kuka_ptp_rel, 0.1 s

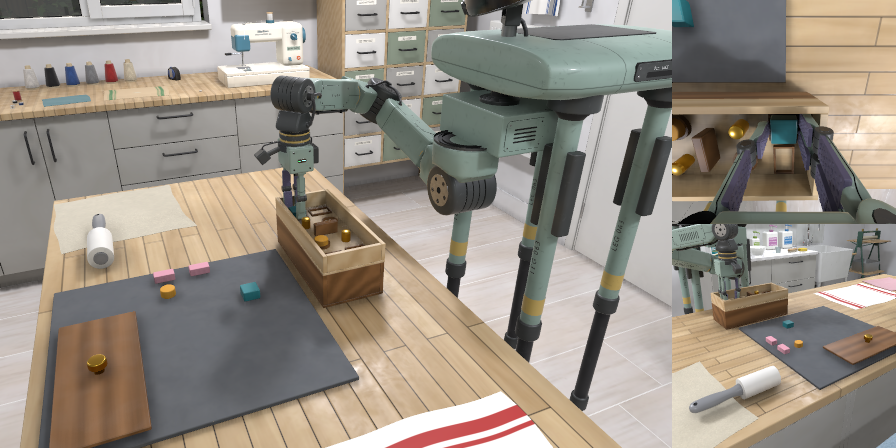R joints 91 105 -65 124 -64 101 39, 543 -150 103, 0 0 -100, 0 -100 0, 37. Torso joints 619. Base. Camera 871 840 585, -35 -82 -45, -92 39 0

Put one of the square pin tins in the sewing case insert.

PTP_REL {A1 -0.15, A2 0.72, A3 0.96, A4 -0.98, A5 0.98, A6 0.70, A7 -0.24}
GRIP(36.6)
